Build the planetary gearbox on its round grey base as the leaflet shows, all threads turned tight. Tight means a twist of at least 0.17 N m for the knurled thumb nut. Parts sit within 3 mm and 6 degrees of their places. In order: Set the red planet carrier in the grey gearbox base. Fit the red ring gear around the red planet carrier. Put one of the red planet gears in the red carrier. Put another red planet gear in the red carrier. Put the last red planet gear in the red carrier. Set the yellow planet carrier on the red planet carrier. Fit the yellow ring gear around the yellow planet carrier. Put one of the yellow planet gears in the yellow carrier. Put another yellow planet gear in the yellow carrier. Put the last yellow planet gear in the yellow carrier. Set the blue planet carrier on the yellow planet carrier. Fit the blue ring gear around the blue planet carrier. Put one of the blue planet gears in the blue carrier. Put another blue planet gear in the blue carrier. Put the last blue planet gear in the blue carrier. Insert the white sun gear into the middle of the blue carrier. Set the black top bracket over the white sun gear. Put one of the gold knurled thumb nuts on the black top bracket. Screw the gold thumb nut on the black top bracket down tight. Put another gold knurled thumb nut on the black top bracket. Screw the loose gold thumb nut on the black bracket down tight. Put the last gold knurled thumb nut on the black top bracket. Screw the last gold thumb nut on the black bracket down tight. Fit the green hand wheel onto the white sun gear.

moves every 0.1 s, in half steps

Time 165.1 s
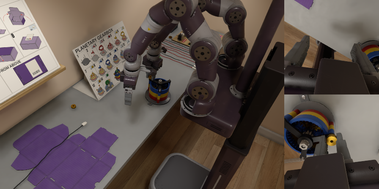C542 R527709516500600501416499555023e568596510 L500689454500600500517500599094e535573439

R498498502502616502500
R498498502502618502500
R498498502501618504500
R498498502501616504500
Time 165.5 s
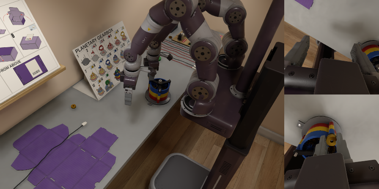C542 R527709516500600501495499600022e568596510 L500689454500600500517500599094e536573439

R498498502502618502500
R498498502502616502490
R497498504502616502500
R497498504502614502500
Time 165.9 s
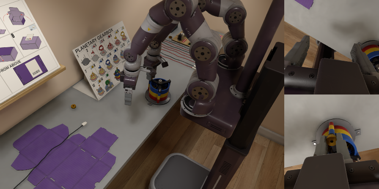C542 R527709515500600501564500577022e568596510 L500689454500600500517500599094e536573439

R497498504502616502500
R499498504502616502500
R499498504504618503500
R499498504504618503500
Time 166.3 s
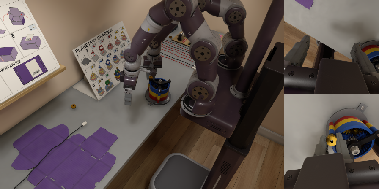C542 R527709515500600501600500495022e568596510 L500689454500600500517500599094e536573439

R499498504502616502500
R499498504501616504500
R499498504501616504500
R499498504502618502500
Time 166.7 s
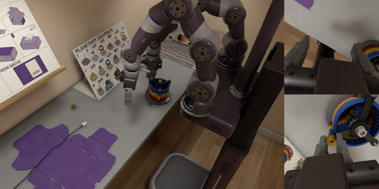C542 R526709515500600500563500422022e568596510 L500689454500600500517500599094e535573439

R499498504502610502500
R501498504504570503500
hold
R502498502502504500500
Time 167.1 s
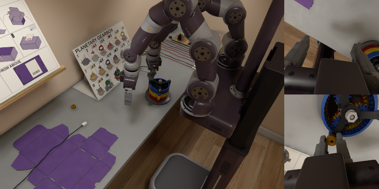C542 R526709515500600501516501401022e568596510 L500689454500600500517500599094e535573439

hold
hold
R502498502502452500511
R502498502502406500500
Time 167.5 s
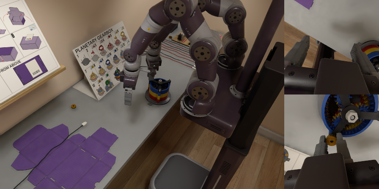C542 R526709516500600501526501403034e568596510 L500689454500600500517500599094e535573439

R502498502500384498500
R502498500500384498500
R502498500500384500500e506504499 Le498500500
R502498500500384500500
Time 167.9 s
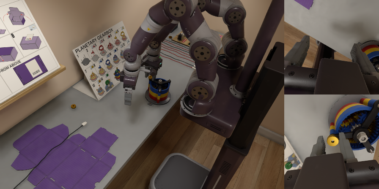C542 R526709516499600501589501455033e568596510 L500689454500600500517500599094e536573439

R502498500500384498500
R504498501500384498500
R502498500498382498500
R502498500498384498500
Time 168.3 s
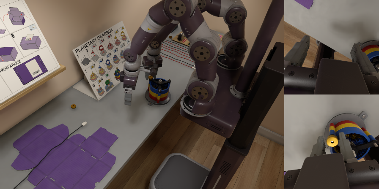C542 R526709516499600501593500536033e568596510 L500689454500600500517500599094e535572439

R502498498500384498500
R504500499500384498500
R502500500500384500500
R502498500500382500500
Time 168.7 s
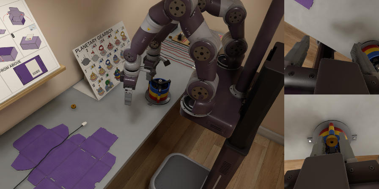C542 R526709516499600501536499593033e568596510 L500689454500600500517500599094e535572439

R502498500500384498500
R502498500500382498500
R502500500500382498500
R502498500500382498500
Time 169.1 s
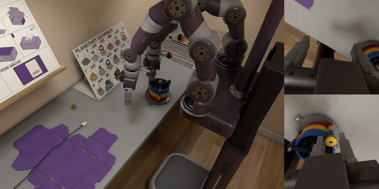C542 R526709516499600501454499589033e568596510 L500689454500600500517500599094e535572439

R502498498500384498500
R502498500498384500500
R502498500498384500500
R504498501500384498500
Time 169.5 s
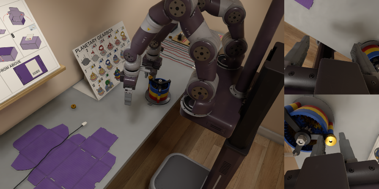C542 R526709516499600501407499537033e567596510 L500689454500600500517500599094e535572439

R504498499500382498500
R502498500500384500500
R502500500500384500500
R502500500500392500500
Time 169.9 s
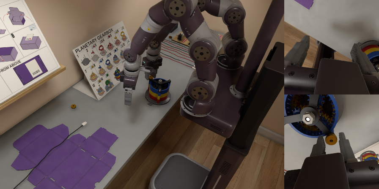C542 R526709516500600501416500446033e567595510 L500689454500600500517500599094e535572439

R502498500500430500500
R502498500500480500481
R502498500500542500500
R502498500500590502500
